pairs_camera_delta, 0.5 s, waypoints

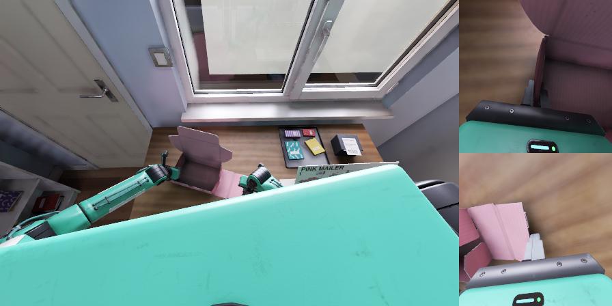R 83 191 865, -22 43 88, 94 34 7, 0. L -288 90 903, 15 -3 99, 96 24 -14, 8. Base. Head -12 60. Camera 865, 0 -50 -87

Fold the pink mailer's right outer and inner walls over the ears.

R: position x=-45 y=-28 z=-25 rotation rx=+5.0 ry=-16.1 rz=+8.8 grip=+74 | L: position x=-1 y=+2 z=+3 rotation rx=-0.5 ry=+0.1 rz=-0.1 grip=-4 | base forward=+0 left=+0 turn_left=+0.0
